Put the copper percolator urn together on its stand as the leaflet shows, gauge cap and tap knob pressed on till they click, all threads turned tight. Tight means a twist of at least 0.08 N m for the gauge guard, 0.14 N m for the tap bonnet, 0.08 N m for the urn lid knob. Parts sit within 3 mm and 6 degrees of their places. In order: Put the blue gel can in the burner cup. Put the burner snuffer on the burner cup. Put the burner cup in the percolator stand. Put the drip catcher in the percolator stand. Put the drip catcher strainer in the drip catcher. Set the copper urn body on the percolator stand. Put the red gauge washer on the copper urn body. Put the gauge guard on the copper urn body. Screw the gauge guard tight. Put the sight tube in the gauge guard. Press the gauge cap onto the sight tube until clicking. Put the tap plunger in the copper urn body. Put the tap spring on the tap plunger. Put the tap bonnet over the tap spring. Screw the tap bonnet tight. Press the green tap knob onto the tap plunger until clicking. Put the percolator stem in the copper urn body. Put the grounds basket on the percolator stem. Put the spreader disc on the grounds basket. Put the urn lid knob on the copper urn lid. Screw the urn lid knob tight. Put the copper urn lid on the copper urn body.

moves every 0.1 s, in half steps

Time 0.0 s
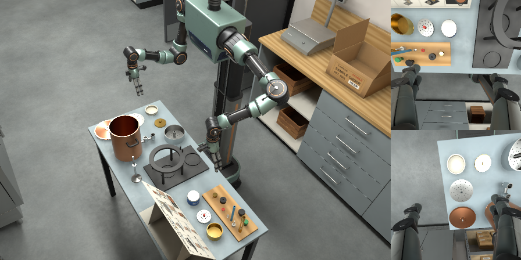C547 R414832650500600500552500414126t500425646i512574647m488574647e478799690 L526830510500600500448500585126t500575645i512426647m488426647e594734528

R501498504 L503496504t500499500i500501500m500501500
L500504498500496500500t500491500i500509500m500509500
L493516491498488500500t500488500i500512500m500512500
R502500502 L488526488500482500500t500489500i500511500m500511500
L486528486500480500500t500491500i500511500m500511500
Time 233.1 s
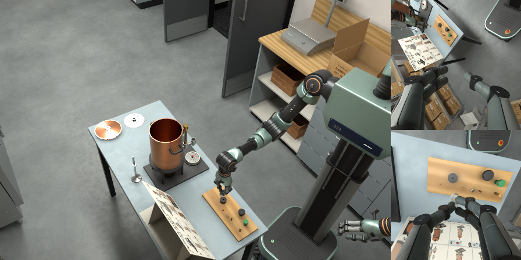C547 R539852481500600499572499430000t500492645i512507647m488505646e601793531 L645788391448582524579557478028t500523645i512478647m488478646e740783399

R463466594500508500500
R463466592500508500500
R463466592500508500500
R463468592500508500500
R463468592500506500500
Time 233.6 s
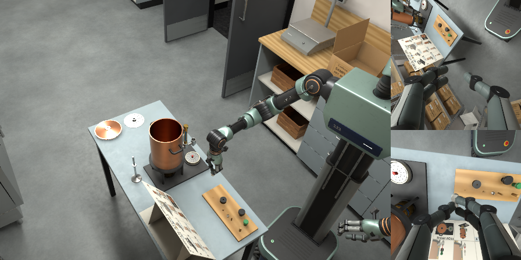C547 R529843506500600499566499425000t500492645i512507647m488505646e592783555 L645788391448582524579557478028t500523645i512478647m488478646e740783399

R462468590502506498500
R461468592502508498500
R460468590500508500500
R460470590500508500500
R458470591502508500500
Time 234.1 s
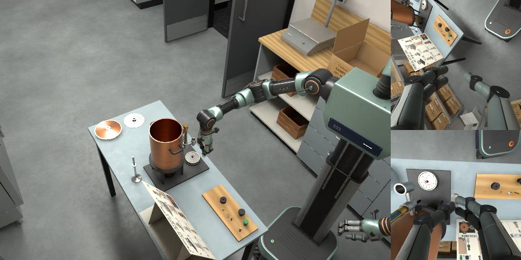C547 R517835530501600500561499421000t500492645i512507647m488505646e585766571 L645788391448582524579557478028t500523645i512478647m488478646e740783399

R458470589502508500500
R456470591502508500500
R456474589500506502500
R462484576500506502500
R472496559500504502500
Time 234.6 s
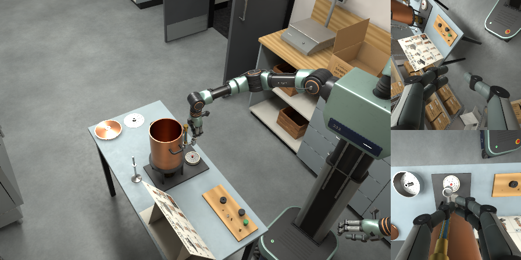C547 R505829554501600500555500417000t500492645i512507647m488505646e580756576 L645788391448582524579557478028t500523645i512478647m488478646e739783399

R486514532500502502500
R496526513
R502520502
hold
hold
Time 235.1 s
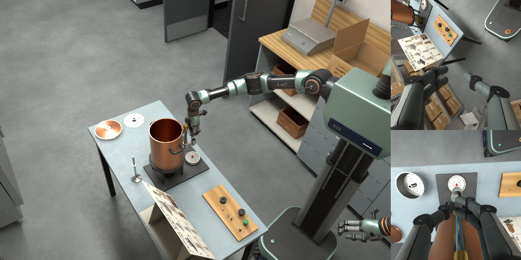C547 R503834558501600500555500416000t500492645i512507647m488505646e579758573 L645788391448582524579557478028t500523645i512478647m488478646e739783399

hold
hold
hold
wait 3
R506498497
R507502495498500500500
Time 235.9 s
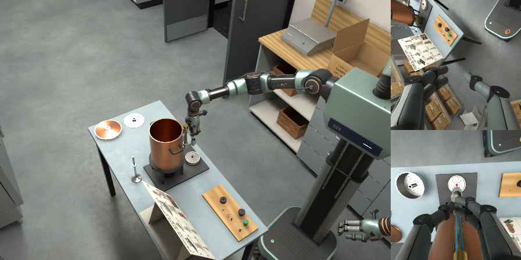C547 R503834558501600501555500416000t500492645i512507647m488505646e579758573 L645788391448582524579557478028t500523645i512478647m488478646e739783399

R509504495
R509504495
R506506497
R504508499
R502508500
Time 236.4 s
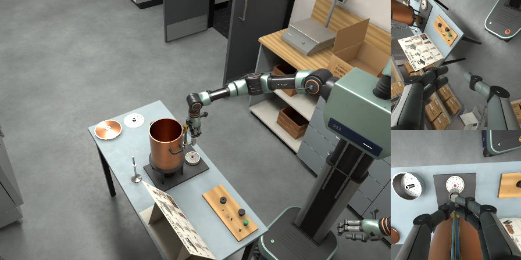C547 R504836557501600500555499416000t500492645i512507647m488505646e580759573 L645788391448582524579557478028t500523645i512478647m488478646e739783399

R502504500
R504500499500502502500
R504498501
hold
hold
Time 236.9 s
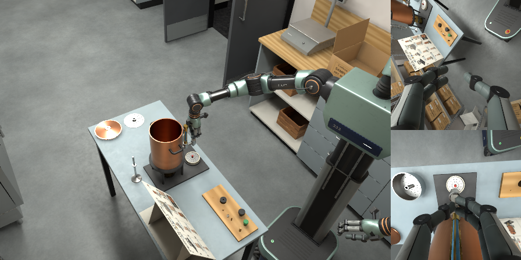C547 R504837557500600500554500416000t500492645i512507647m488505646e580760573 L645788391448582524579557478028t500523645i512478647m488478646e739783399

R500506502
R499516504500498500500
R500524502
R502522502
R502512500
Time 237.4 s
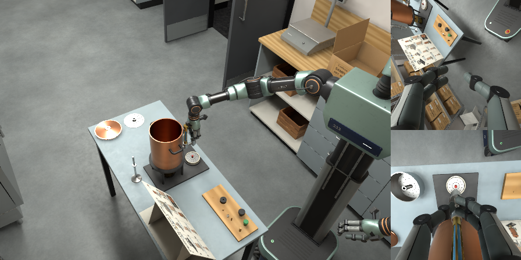C547 R504842557500600500555500416000t500492645i512507647m488505646e580762570 L645788391448582524579557478028t500523645i512478647m488478646e739783399

hold
hold
hold
Rt500501500i500497499
Rt500499500i500499500
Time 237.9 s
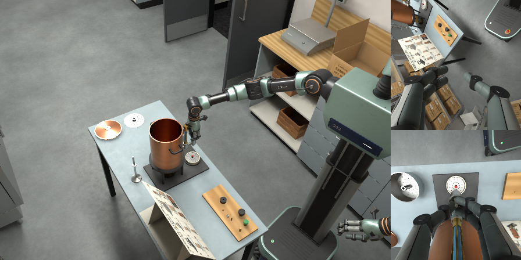C547 R504842557500600500555500416000t500492645i512508647m488505646e580763569 L645788391448582524579557478028t500523645i512478647m488478646e739783399

Rt500499500i500502500m500502500
Rt500497500i500503500m500503500
Rt500496500i500504500m500505500
Rt500492500i500508500m500509501
hold
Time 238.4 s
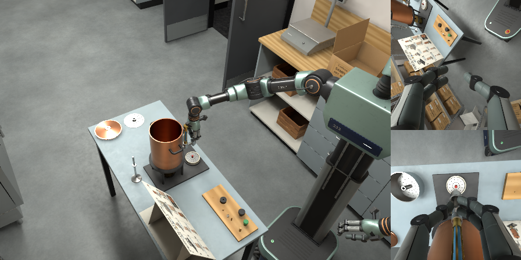C547 R504842557500600500555500416007t500487645i512512647m488510646e580763569 L645788391448582524579557478028t500523645i512478647m488478646e739783399

Rm500506501
hold
Ri500500499m500502500
hold
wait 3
R504484499
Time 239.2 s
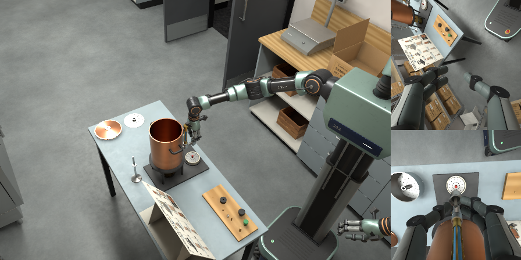C547 R504842557500600500555500416017t500483645i512516646m488516647e580763569 L645788391448582524579557478028t500523645i512478647m488478646e739783399

R504462501
R502446502
R504444501
R504458499
hold
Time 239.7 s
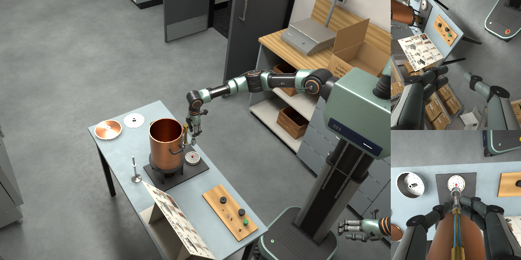C547 R504831557500600500555500416017t500482645i512516646m488516647e580756576 L645788391448582524579557478028t500523645i512478647m488478646e739783399

hold
hold
hold
R517504477500510500500t500495500i500505500m500505500
R534512453500522500500
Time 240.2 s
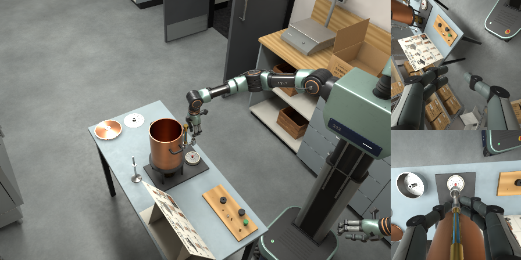C547 R505831555500600500552500415018t500482645i512517646m488517647e580756576 L645788391448582524579557478028t500523645i512478647m488478646e739783399

R547522429500532500500
R554530412500538500500
R555538403500540500500
R551540404500540500500
R549542404498542500500
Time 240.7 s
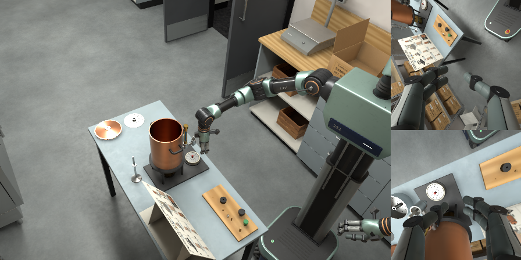C547 R518841533500600500521500402026t500478645i512521646m488521647e586768571 L645788391448582524579557478028t500523645i512478647m488478646e739783399

R551546404498542500500
R551548406500542500500
R549546404500542500500
R549546404500542500500
R549548406500540500500
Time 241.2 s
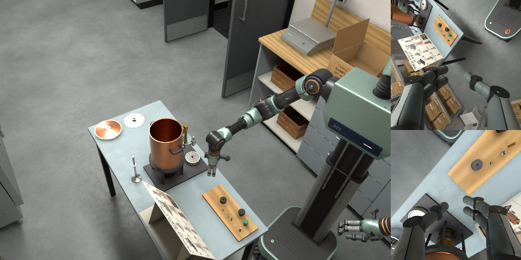C547 R531854506500600500481500402027t500478645i512521646m488521647e595786552 L645788391448582524579557478028t500523645i512478647m488478646e739783399

R548548408500540500500
R547548406500540500500
R548546408500540500500
R549548406500542500500
R548548408500540502500
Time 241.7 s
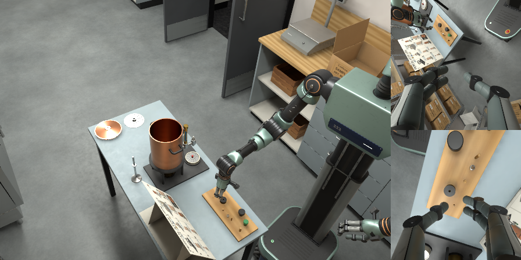C547 R543868481501600500446500416027t500478645i512521646m488521647e605794529 L645788391448582524579557478028t500523645i512478647m488478646e739783399

R546546411500538502500
R538538426500532500500
R527526450498522500500
R514514474498512500500
hold
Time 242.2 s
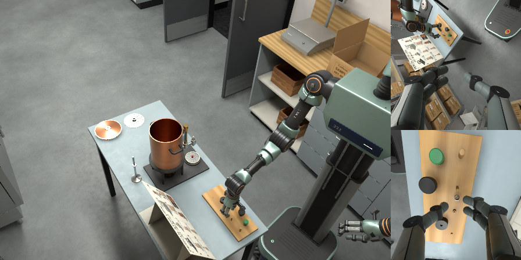C547 R552877464500600500427500432027t500478645i512521646m488521647e609794514 L646788391448582524579557478028t500523645i512478647m488478646e740783399

R501498504
hold
hold
hold
hold
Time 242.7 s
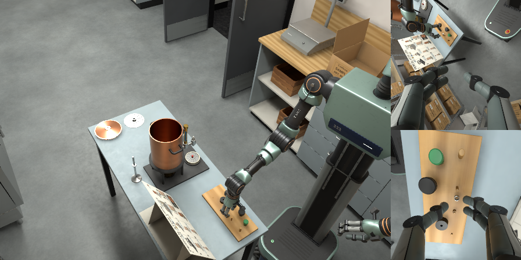C547 R552877464500600500427500432027t500478645i512521646m488521647e609794514 L646788391448582524579557478028t500523645i512478647m488478646e740783399

R499500504
hold
hold
hold
hold
R500520502
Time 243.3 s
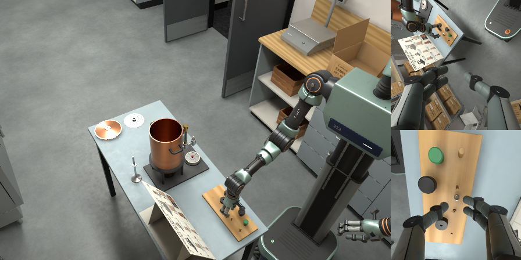C547 R551877464500600500427500432027t500478645i512521646m488521647e609794514 L646788391448582524579557478028t500523645i512478647m488478646e740783399

R500542502t500503500i500497500m500497500
R502548502500502500500t500503499i500499500m500498499
R500540502t500503500i500498500m500497500
R500524502500500502500t500505500i500496500m500495500
R502508502
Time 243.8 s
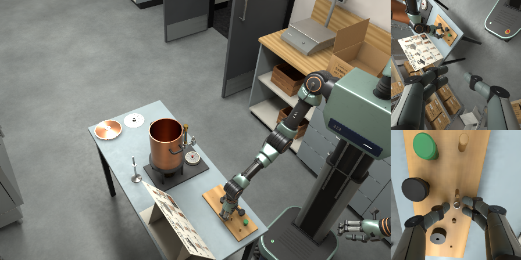C547 R551887464500600500426500432020t500481645i512519646m488518646e606792510 L645788391448582524579557478028t500523645i512478647m488478646e740783399

R502500502t500504500i500496500m500495500
Rt500505500i500496500m500495500
Ri500496500m500495500
Rt500504500i500496500m500495500
Rt500505500i500496500m500495500
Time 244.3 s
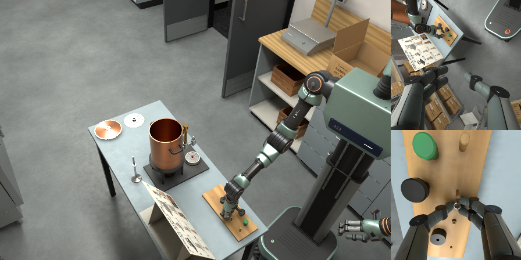C547 R551888464500600500426500432008t500487645i512513646m488511647e606792509 L646788391448582524579557478028t500523645i512478647m488478646e740783399

Ri500496500m500495500
Rt500499500i500496500m500495500
Rt500502499i500499499m500498499
Rt500506497i500497498m500497498
Rt500510496i500495498m500496498
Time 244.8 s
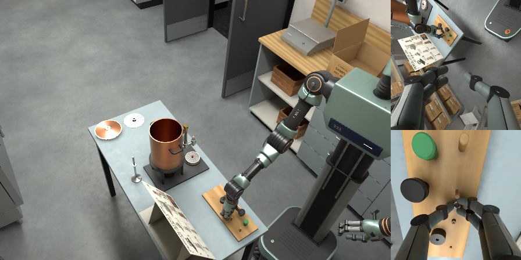C547 R551888464500600500426500432004t500488645i512511646m488508647e606792509 L646788391448582524579557478028t500523645i512478647m488478646e740783399

Ri500495498m500496498
Ri500494498m500496498
Ri500493497
Ri500492497
Rm500498499
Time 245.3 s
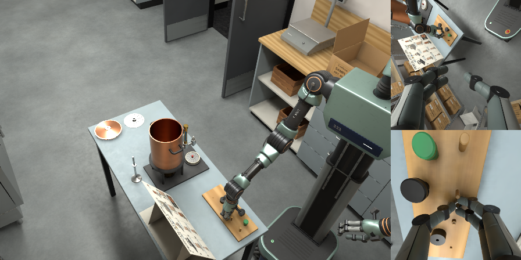C547 R551888464500600500426500432000t500491645i512511646m488506645e606792510 L646788391448582524579557478028t500523645i512478647m488478646e740783399

R500494502
R499478504500498500500
R495458511500494500500
R487446534500482500500
R476442556500468500500
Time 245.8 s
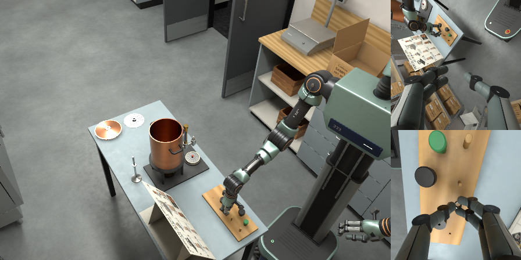C547 R549879469499600500433500426000t500491645i512511646m488506645e608794515 L646788391448582524579557478028t500523645i512478647m488478646e740783399

R468442571500462498500
R463444578500462498500
R461450580500462500500
R459450583500462500500
R459450583500464500500
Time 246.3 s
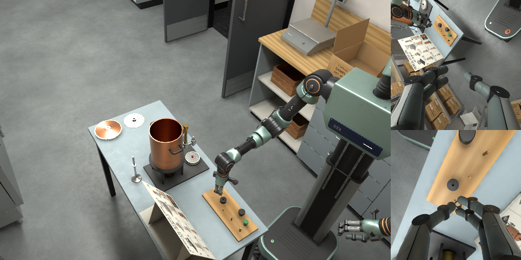C547 R540866487500600500461500408000t500491645i512511646m488506645e603794534 L645788391448582524579557478028t500523645i512478647m488478646e740783399

R459450585500464500500
R461452584500464498500
R461452584500464500500
R461454582500466500500
R459454585500464500500
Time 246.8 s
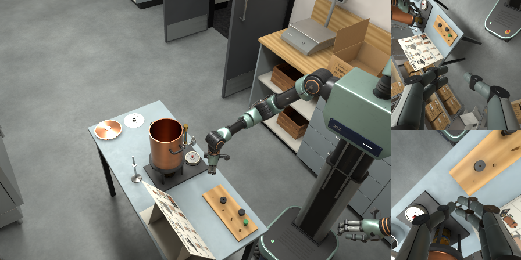C547 R527852512500600500497500400000t500491644i512511646m488506645e594784555 L645788391448582524579557478028t500523645i512478647m488478646e740783399

R459452585500464500500
R461454582500464500500
R461454584500464500500
R459454585500464500500
R459454583500464500500i500491496m500499500
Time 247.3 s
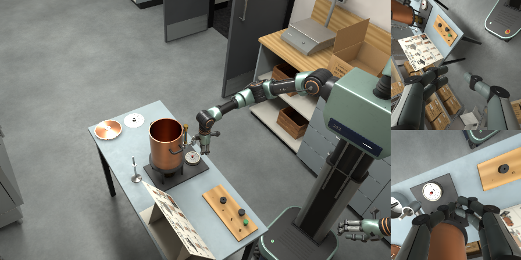C547 R516840534500600500530500405000t500491644i512511646m488506645e586768571 L645788391448582524579557478028t500523645i512478647m488478646e740783399

R459456585500462500500
R460458586500458500500
R459462585500456500500
R468476571502462500500t500503499i500493498m500500501
R474492556502466500500
